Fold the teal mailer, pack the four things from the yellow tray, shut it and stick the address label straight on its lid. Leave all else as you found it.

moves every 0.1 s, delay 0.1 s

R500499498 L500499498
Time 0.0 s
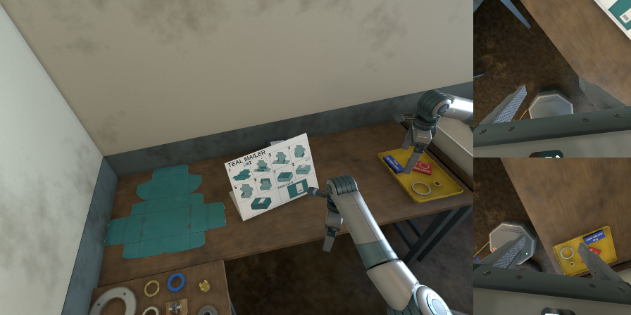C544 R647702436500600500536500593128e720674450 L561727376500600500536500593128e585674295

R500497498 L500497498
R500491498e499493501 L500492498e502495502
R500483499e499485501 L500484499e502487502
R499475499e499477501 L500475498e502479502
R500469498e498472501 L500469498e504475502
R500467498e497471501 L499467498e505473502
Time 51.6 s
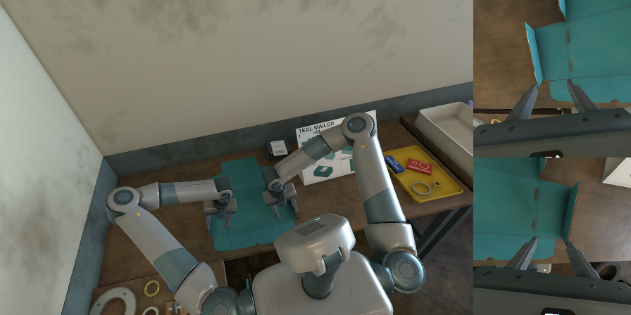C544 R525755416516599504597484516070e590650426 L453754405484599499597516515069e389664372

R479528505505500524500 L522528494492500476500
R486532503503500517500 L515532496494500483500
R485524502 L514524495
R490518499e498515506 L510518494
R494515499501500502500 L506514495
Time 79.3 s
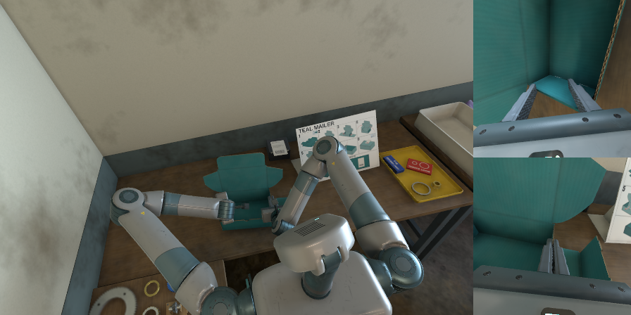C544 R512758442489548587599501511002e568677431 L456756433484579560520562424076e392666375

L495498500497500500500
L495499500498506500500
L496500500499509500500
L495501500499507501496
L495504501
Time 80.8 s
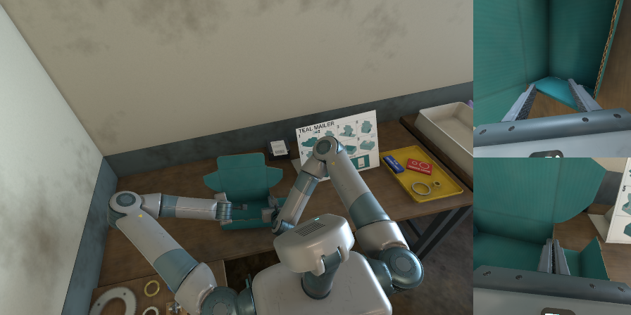C544 R513759442490548587599501511018e568677431 L455757433486578561519562424077e390667373

R501487500 L502506497
R499483495495501502500
R497482489488501505503
R497481485482501508500 L501506498
R497481483480501510515
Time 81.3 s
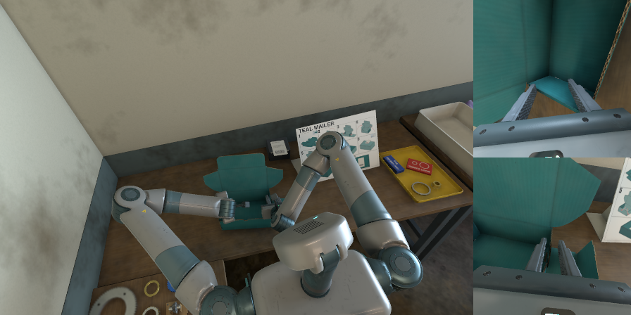C544 R513753439492558581600501509029e574669431 L456756433483579559522561424077e393665377

R498481484480500510500
R500480486480500510525 L501506498497500500500
R503480488480500510500
R506480489480500510524
R508480490480500510500
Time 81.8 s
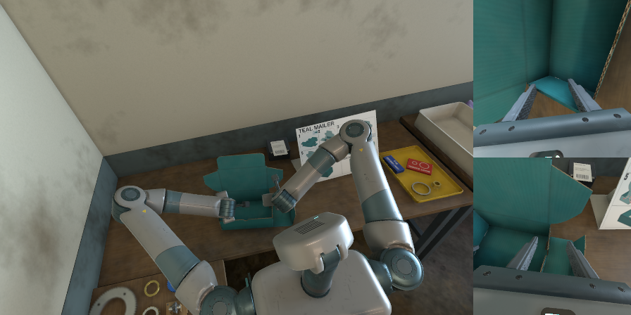C544 R516745434492581558600505508094e592657429 L456756433483579558522561424076e393665377

R509481491480500510518
R510485491480500511500
R511491491479500511507
R512500490479500510500
R512508488480500510508e525516487
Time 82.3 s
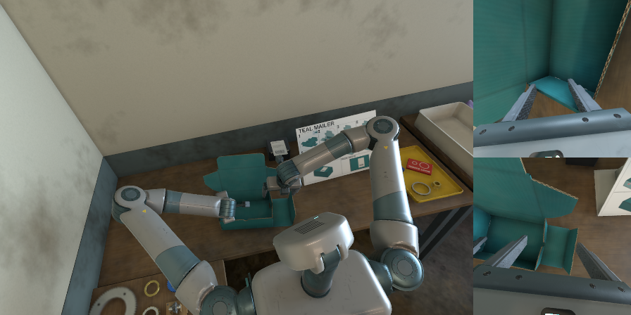C544 R521739432490595531599508506119e607655426 L456756433483579558522561424076e393665377

R511515488480500510500e521521491
R510521488481501510500
R506534492485501507500
R502547495491500504494
R497555499
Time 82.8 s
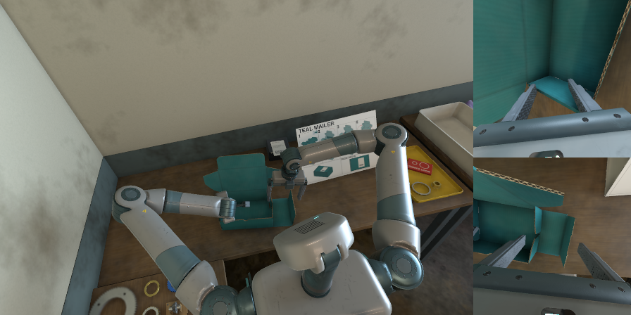C544 R526748430490599502599510503124e616664426 L456756433482579558522561424076e393665377

R493556502e492535514
R493548502e492529512
R493537502e491520510
R496522501e494512506
Re497507503
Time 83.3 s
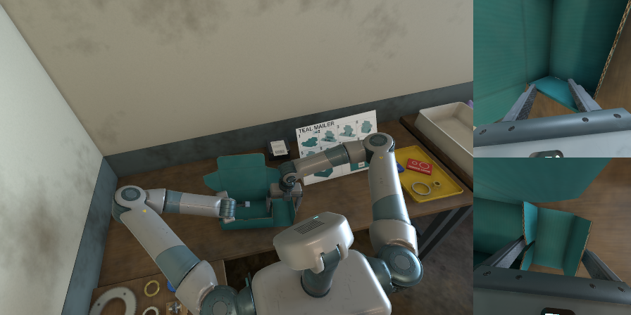C544 R524769430490599500599510503121e612677430 L456756433483579558523561424077e394665377

R500503500
hold
hold
hold
R495500499500501500500
R490501500500502500500
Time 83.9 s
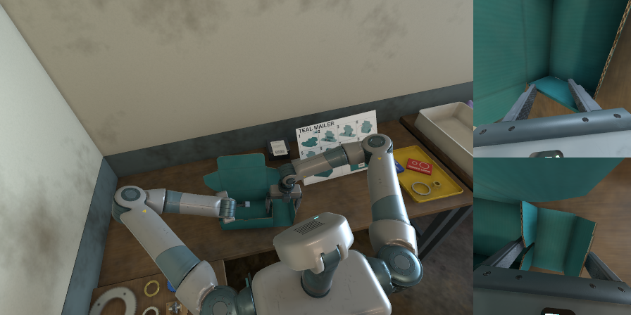C544 R523770430490599500599510503121e612679430 L456756433483579558523561424076e393665377

R487501501
R488501502
R492500502500501501500
R495498502
R497495501501500501497
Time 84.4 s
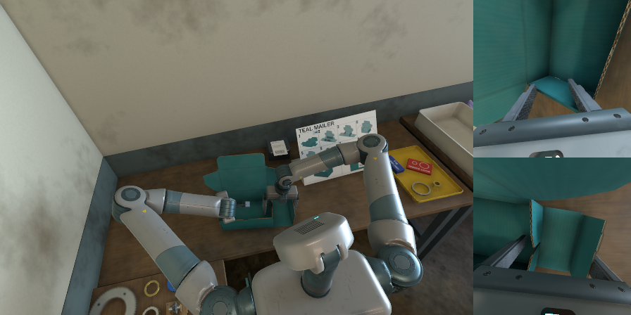C544 R520770429491600500600509501122e607679431 L456756433483579558523561424076e394665377

R497491501501500501500
R494485502
R492482503
R488479505501500502500
R486478506502500504500
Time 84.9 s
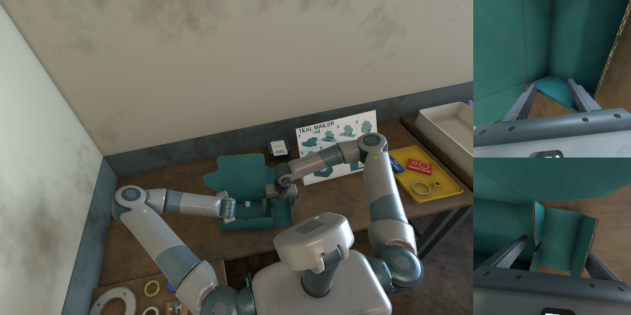C544 R519767429491600500600509500121e607677431 L456756433482579558523561424077e394665377

R484474507503500506500
R483472507504499508500e503490496
R483469508505499512500
R485470507507499515500
R501478500508500517500
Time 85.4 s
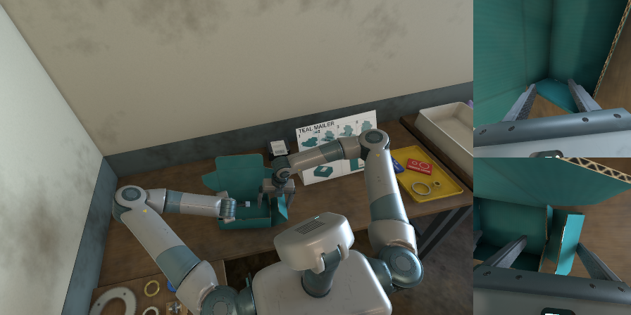C544 R512755429481598499598519500120e609672430 L456756433482579558522561424077e394665377

R519490492508500517500
R530505486507500517500
R531516486507500516505
R522527489506500514500
R514532493505500511500e528534469
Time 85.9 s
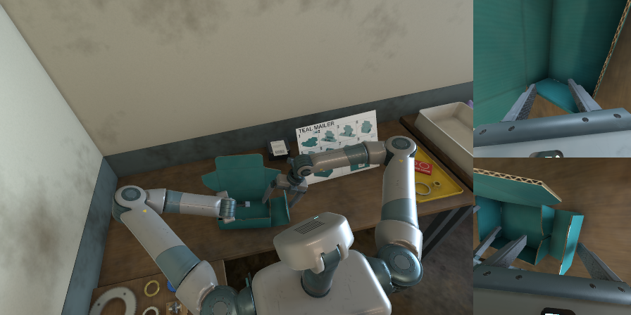C544 R520754429459591500591541500124e631681424 L456756433482579558522561424077e394665377

R507525496503500507500
hold
R500504499501500501500
hold
hold
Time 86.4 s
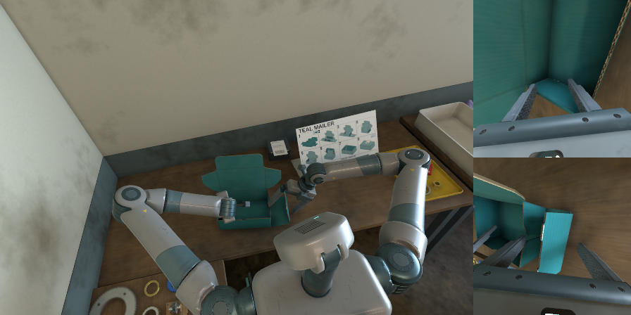C544 R524762429448586500586552500124e642690419 L456756433482579558522561424077e394665377

hold
R489498503502500504490
R480494507503501508486
R477487508503501507500
R481480508502501504500
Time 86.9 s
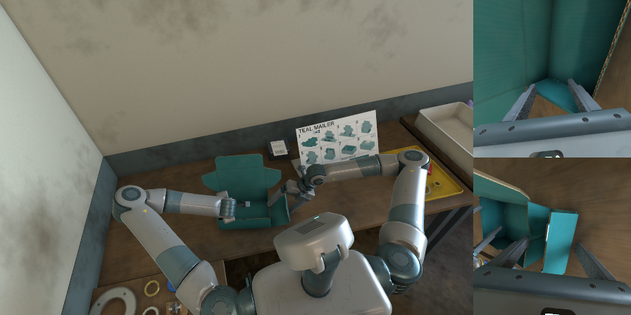C544 R519761428442582500582558499110e641692419 L456756433482579558522561424077e394665377

R482472508
R480469509e487482517 Le499502500
R475470511e483482521
R473474512e480484523
R473482511e479490523
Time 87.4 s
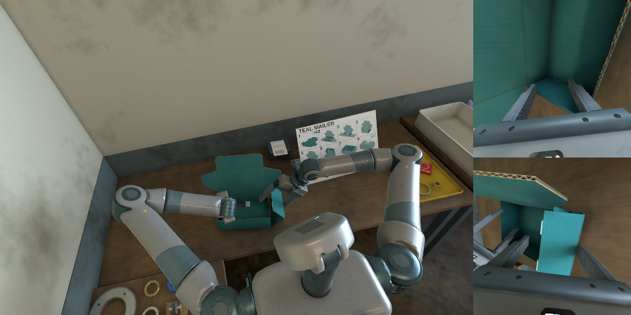C544 R510750429441581500581559499111e635687422 L456756433482579558522561424077e394665377

R476488510e481494520
R480494508e486498515
R485498506e488502512
R491500504e493502507
hold
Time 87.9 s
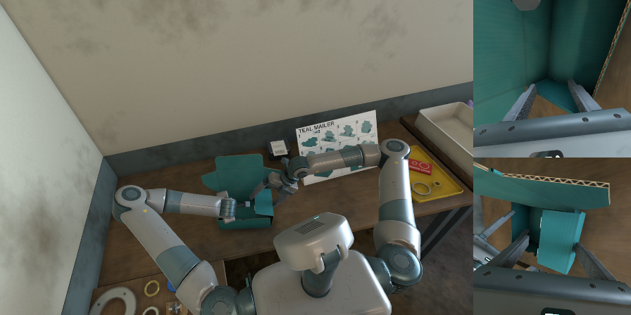C544 R501746429442581500581558499111e624683427 L456756433482579558522561424076e394665377

hold
hold
hold
R503503498
R507507496500500499473
R510512495497500494500
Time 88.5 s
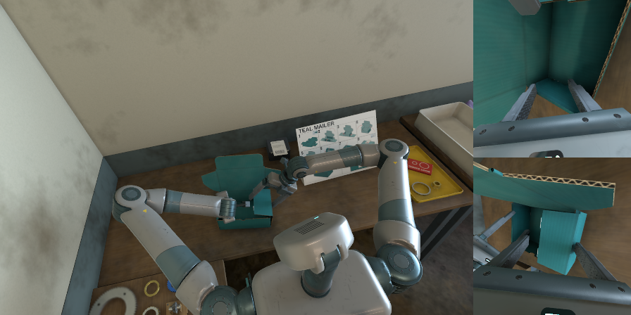C544 R501747429442581501581558499110e624684427 L456756433482579558522561424077e394665377

R509513495494500487462
R507512496491500481500
R503510497490500478492
R502510498490500477500
R502511499490500476495e450474532
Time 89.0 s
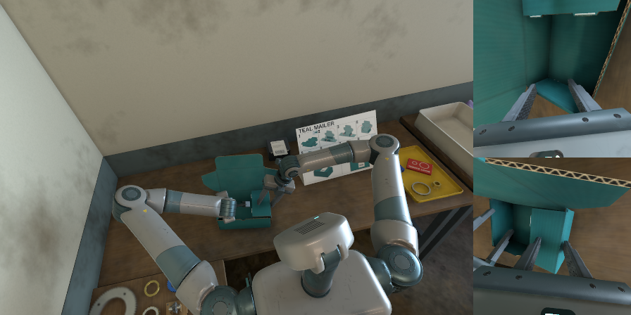C544 R504752429462593500593538499054e616679429 L456756433482579558522561424077e394665377

R503513498490500477500e449480530
R504515498490500478492e450485527
R505515497492500483500
R507515496494500487490
R508513496497500493489
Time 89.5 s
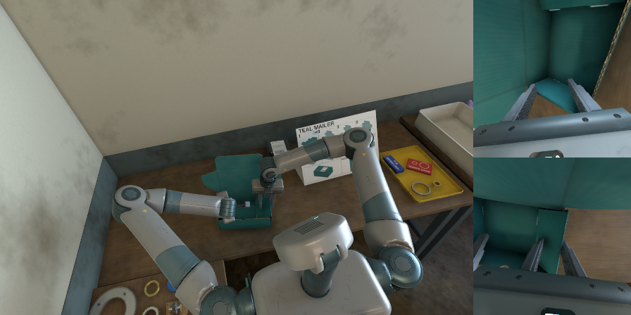C544 R506758429495600500600505499032e593670432 L456756433483579558522561424077e394665377

R508510496499500497485
R508507496
R507505496 L500505498497500500503
R507504496500500499486
R505503497
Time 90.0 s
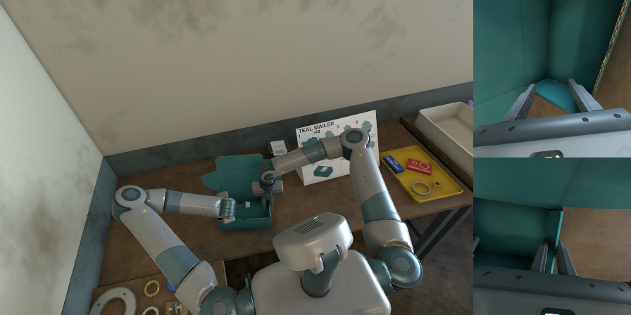C544 R508761429499600500600501499017e591671432 L456757433483580558522560423079e394665377

hold
hold
hold
hold
hold
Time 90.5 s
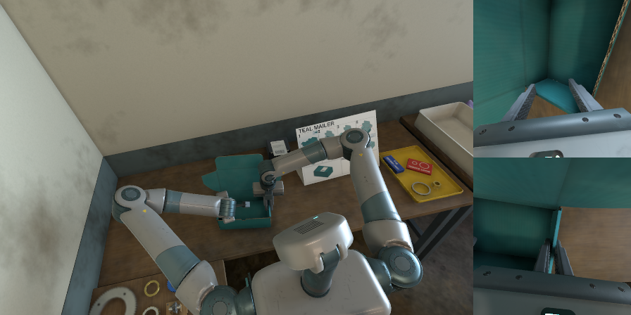C544 R509762429500600500600500499011e591671432 L456757433484580558521560423080e394665377

hold
R505500497499494498540 L498504499497503497500
R508499497498488496540 L497503500497508495500
R510498498498482494540 L496503501496512493500
R511496500498479492533 L495503502496513493500
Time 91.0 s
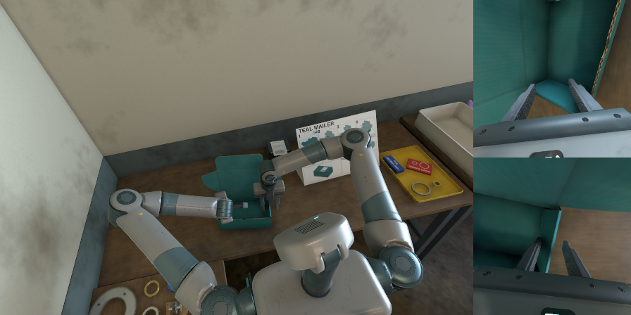C544 R511761429502600500600498508050e591671432 L456757433490580559519560422079e391666374

R512495501498477491500 L495503503496513492500e456515478
R512494503498477491510 L496499502497513492500e458518477
R510492504499477491500 Le471516484
R508492506500477491500
R506493506500476491500 L500499500500501499500
